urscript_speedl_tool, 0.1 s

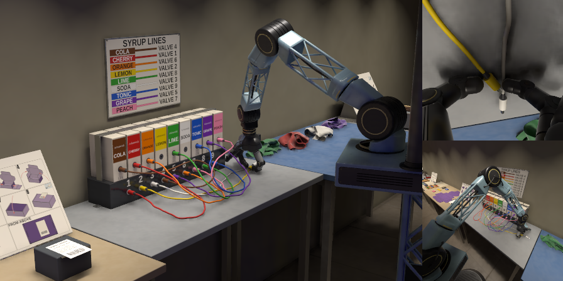R 179 774 2593, 5 98 20, -65 -12 75, 28, tips 0 -26 158, 30 125 157, 0 25 160, -30 124 157. Base. Camera 781, 0 24 97, 100 0 0

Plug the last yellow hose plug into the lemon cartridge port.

speedl(in_tool([0.000, 0.000, 0.000, 0.00, 0.00, 0.00]), a=5)
rq_move(224)
set_thumb([0.000, 0.012, 0.000])
set_index([0.000, 0.000, 0.000])
set_middle([0.000, -0.009, 0.000])
set_ring([0.000, 0.000, 0.000])
set_base([0.000, 0.000, 0.00])
